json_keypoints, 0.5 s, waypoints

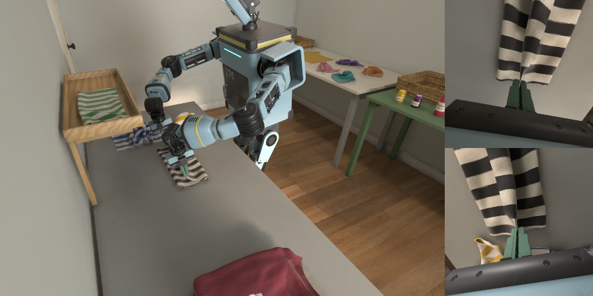R 461 -53 867, -17 0 -98, 98 1 -17, 2. L 463 258 869, -17 -1 -99, -99 0 17, 2. Base. Camera 715 1145 1611, -36 -75 -56, -90 44 0
{"right": {"points": [481.9, -52.9, 985.2, 450.1, -53.1, 869.0, 472.0, -52.8, 865.1]}, "left": {"points": [483.5, 259.2, 987.2, 452.2, 258.1, 870.9, 474.2, 258.1, 867.1]}, "base": [0.0, 0.0, 0.000]}

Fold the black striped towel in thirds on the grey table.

{"right": {"points": [487.2, -52.7, 975.9, 456.6, -53.2, 859.5, 476.3, -53.0, 856.0]}, "left": {"points": [488.8, 258.4, 978.3, 458.8, 257.7, 861.7, 478.5, 257.8, 858.3]}, "base": [-0.4, 0.1, 0.000]}
